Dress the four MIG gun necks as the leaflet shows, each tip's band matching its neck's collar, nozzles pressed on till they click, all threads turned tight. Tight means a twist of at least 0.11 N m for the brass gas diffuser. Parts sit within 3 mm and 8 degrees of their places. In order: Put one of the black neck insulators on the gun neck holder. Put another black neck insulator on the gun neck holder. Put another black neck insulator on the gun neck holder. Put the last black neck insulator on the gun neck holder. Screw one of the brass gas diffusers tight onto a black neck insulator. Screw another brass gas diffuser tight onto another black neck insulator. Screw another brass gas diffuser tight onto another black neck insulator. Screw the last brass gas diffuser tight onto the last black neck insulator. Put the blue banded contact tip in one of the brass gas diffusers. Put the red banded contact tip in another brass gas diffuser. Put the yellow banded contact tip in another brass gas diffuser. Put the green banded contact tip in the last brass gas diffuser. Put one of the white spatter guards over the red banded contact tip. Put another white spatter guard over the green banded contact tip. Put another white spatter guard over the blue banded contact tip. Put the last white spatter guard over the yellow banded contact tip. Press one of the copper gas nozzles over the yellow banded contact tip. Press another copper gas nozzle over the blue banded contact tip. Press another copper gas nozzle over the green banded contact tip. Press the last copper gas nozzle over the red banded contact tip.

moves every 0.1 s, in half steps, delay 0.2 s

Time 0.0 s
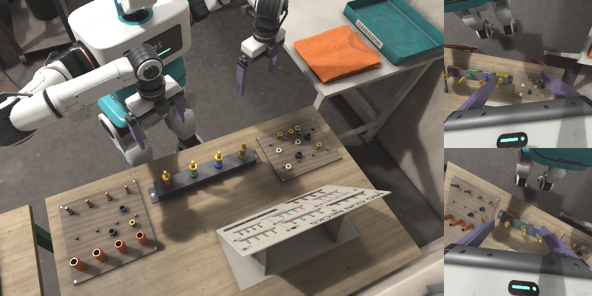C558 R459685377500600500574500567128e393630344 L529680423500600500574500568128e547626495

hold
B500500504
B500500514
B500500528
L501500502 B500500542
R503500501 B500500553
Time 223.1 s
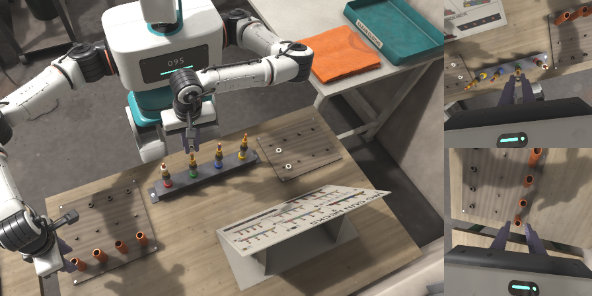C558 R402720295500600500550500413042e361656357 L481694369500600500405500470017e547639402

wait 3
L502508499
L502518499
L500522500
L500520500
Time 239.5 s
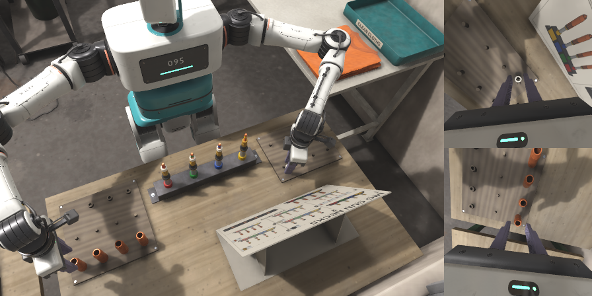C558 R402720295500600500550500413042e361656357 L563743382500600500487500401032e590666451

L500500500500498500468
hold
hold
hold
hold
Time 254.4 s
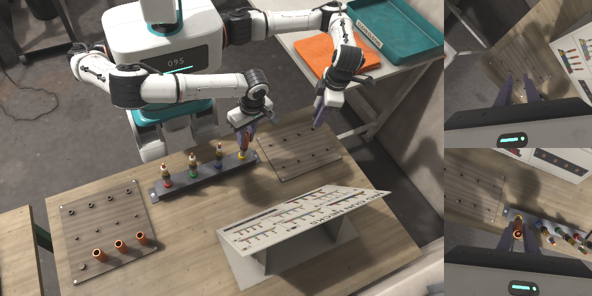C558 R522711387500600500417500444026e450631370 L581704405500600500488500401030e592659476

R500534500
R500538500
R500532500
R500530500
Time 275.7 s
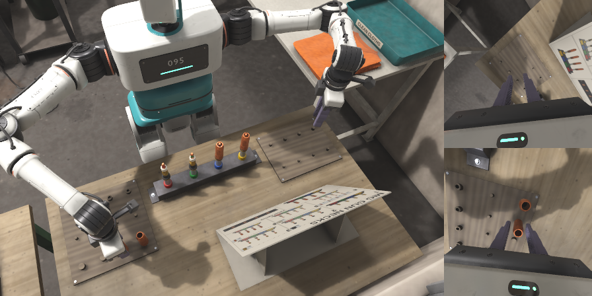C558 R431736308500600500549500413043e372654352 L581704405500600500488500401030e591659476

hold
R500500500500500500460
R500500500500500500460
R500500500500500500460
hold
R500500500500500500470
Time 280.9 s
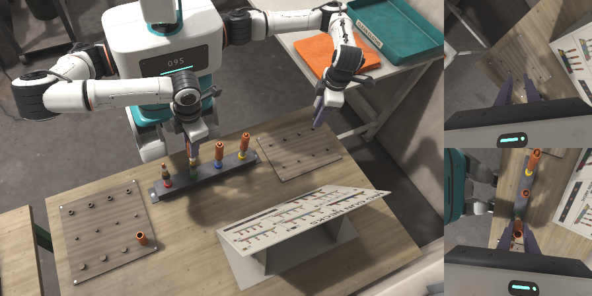C558 R481697369500600500549500413026e407624356 L581704405500600500488500401030e592659476

R500528500
R500522500
R500516500
R500510500
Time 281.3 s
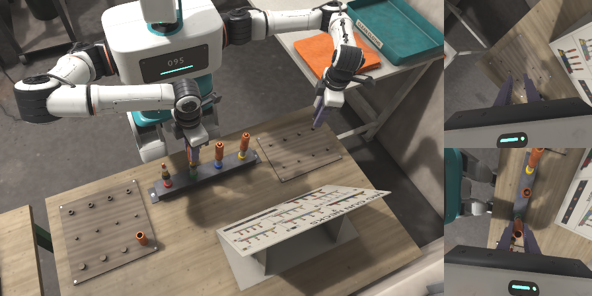C558 R481703369500600500549500413026e407625355 L581704405500600500488500401030e592659476

hold
hold
hold
R500506500
R500514500500502500500
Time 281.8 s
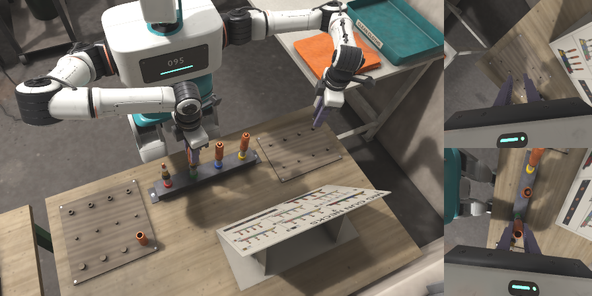C558 R481705369500600500550500413026e408626354 L581705405500600500488500401030e592659476

R500520500500508500500
R500520500500520500500
R498526501500550500500
R498530501502578499500e503490507
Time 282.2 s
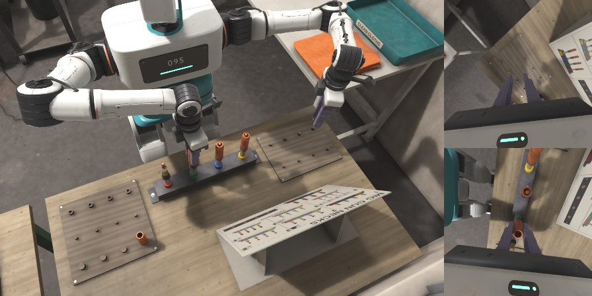C558 R481707369500600500545500411026e408627354 L581704406500600500488500401030e592659476

R498524501502596499500e504480514
R498508501500604500500e506472517
R500506500500608500500e508472518
R500504500500606500500
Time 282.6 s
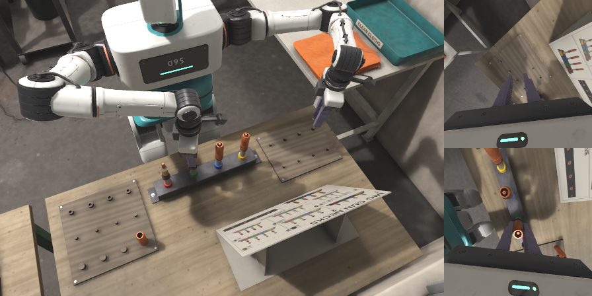C558 R481711369500600500487500401026e409624356 L581705405500600500488500401030e592659476

R499502503503592501500
R499500503501574502500
R499500503500544500500
hold
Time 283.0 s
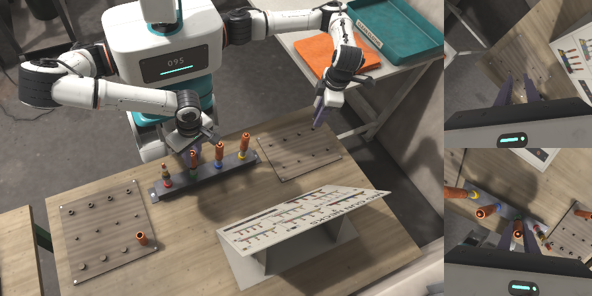C558 R481711368500600500425500434026e410619360 L581704405500600500488500401030e592659476

hold
hold
R502512504503500501500
R502524504
R499534503
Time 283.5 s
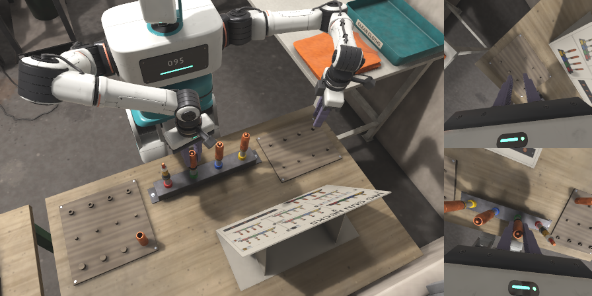C558 R481711368500600499417500445026e411617361 L581705405500600500488500401030e592659476

R499538503
R498530501
R498532501
hold
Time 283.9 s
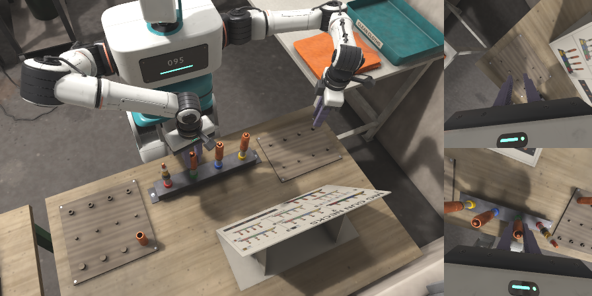C558 R481714369500600499416500445026e412618360 L581704406500600500488500401030e592659476

hold
hold
R498516501e505502502
R498504501
R498500501
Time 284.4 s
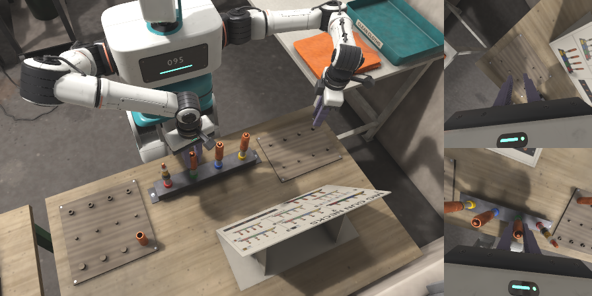C558 R481714369501600499416500445026e412618360 L581704406500600500488500401030e592659476

R498498501
hold
hold
R499498503501498502515
hold
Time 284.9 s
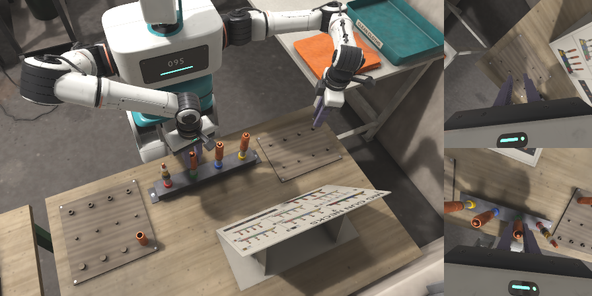C558 R481714369500600500416500445026e411617361 L581704405500600500488500401030e592659476

hold
R500498500
R502496499
R500484500
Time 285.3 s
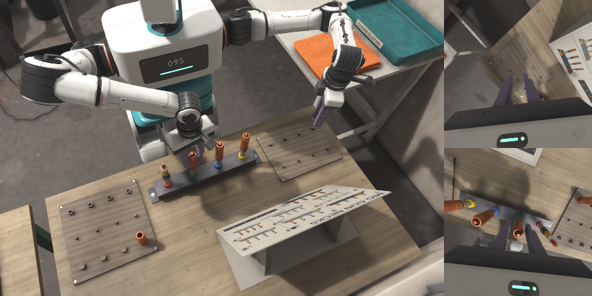C558 R481713369500600500417500444041e412617361 L581704405500600500488500401030e592659476

R500464500
R499440498
R497424495
R485424476
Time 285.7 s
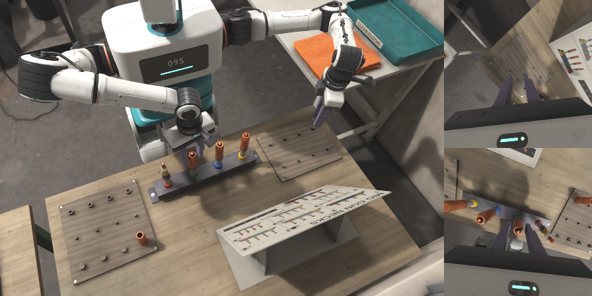C558 R481708369500600500417500444041e411616362 L581704405500600500488500401030e592659476

R469434452500496500500
R454472429500478500500
R444510416500456500500
R441532410501446502500e446544470
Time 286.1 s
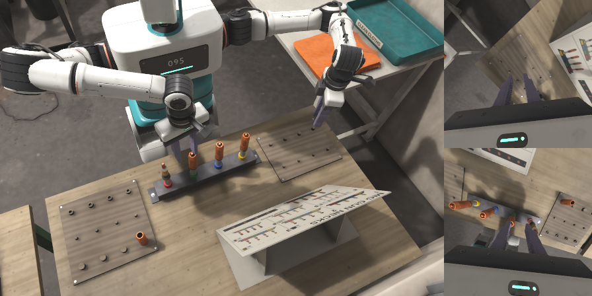C558 R476693361500600500419500442041e403613364 L581704405500600500488500401030e592659476

R443536410500446500500e452544476
R444538411498444501500e455544479
R442538412498444501500
R442536412498444501500
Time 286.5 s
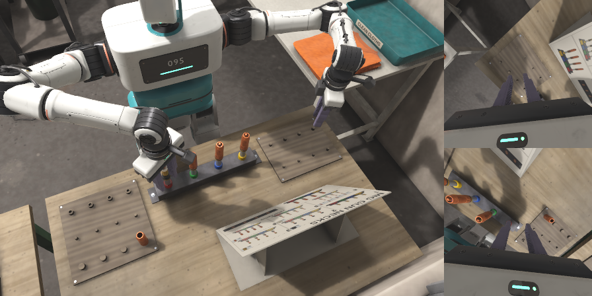C558 R463699342501600501447501415041e391622358 L581705405500600500488500401030e592659476

R445538413498444501500
R451542421498444501500
R456548434500444500500
R470548454500444500500
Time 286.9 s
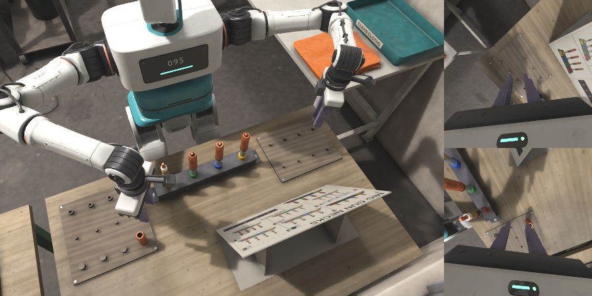C558 R451707323500600500487500401041e383633354 L581704405500600500488500401030e592659476

R483544473498448501500e497520495
R494532487498460501500
R498520496498474501500
R502512499497486499500
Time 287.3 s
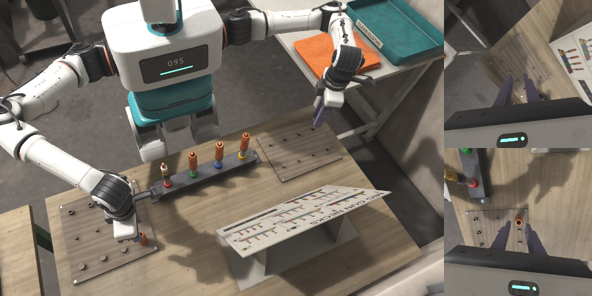C558 R445718315500600501526501403041e380640352 L581705405500600500488500401030e592659476

R500506500500494500500
R501502502500496500500
R501500502500498500500
R500500500
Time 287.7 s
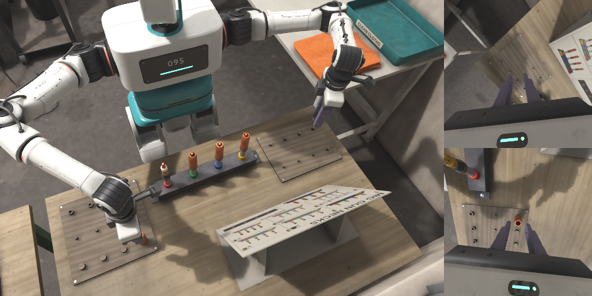C558 R445720314500600500536500407041e380642352 L581704405500600500488500401030e592659476

hold
hold
R500516500
R499532498
R499550498
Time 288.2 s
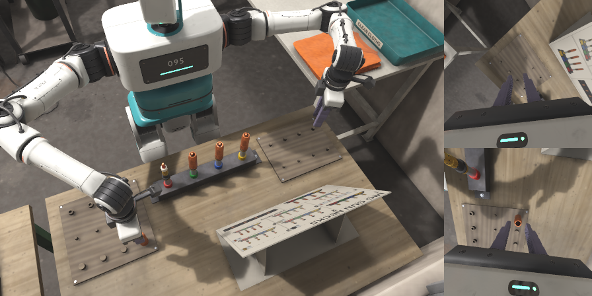C558 R445720314500600500536500407041e380642351 L581704405500600500488500401030e592659476

R499560498
R500558500
R500546500
R500530500
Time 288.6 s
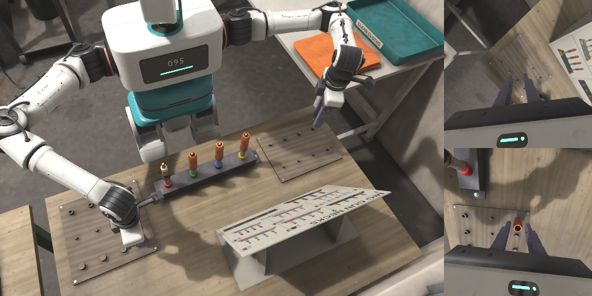C558 R445731314500600500536500407041e381646350 L581704405500600500488500401030e592659476

R500518500
R500508500
hold
hold
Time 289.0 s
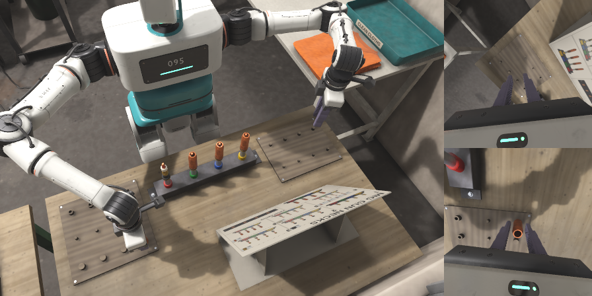C558 R445737314500600500536500407041e382649349 L581704405500600500488500401030e592659476

R500500500500500500460
hold
hold
hold
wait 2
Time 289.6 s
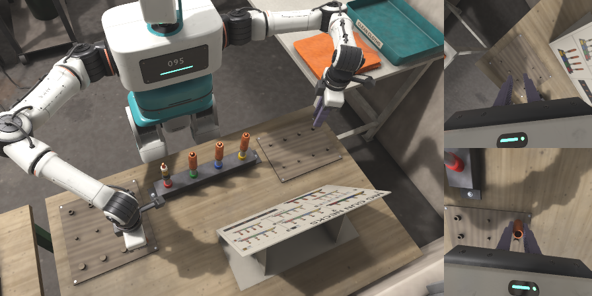C558 R445738314500600500536500407026e382649349 L581704405500600500488500401030e592659476

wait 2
R500486500
R501468502
R502444504e494474507
R502426510e494462511
R507410521
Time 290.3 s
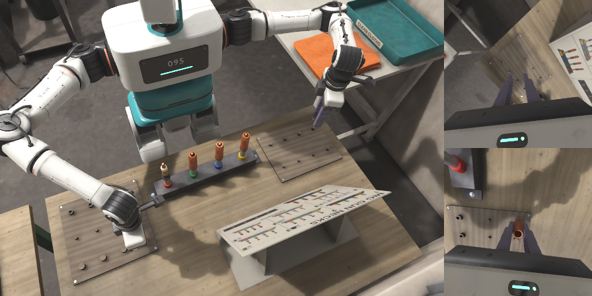C558 R445734314500600500536500407026e381648350 L581705405500600500488500401030e592659476

R511402534
R517402552
R521412565
R526422576
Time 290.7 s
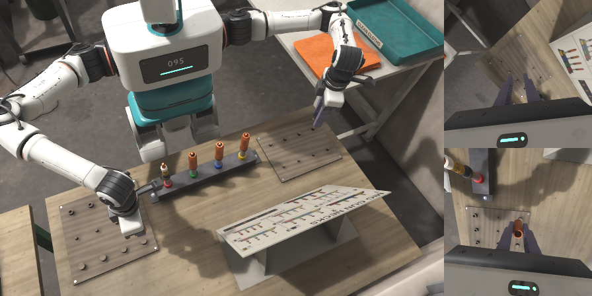C558 R446716319500600500536500407026e380640352 L581705405500600500488500401030e592659476

R529430581e508454518
R529436586
R529440588
R529446586
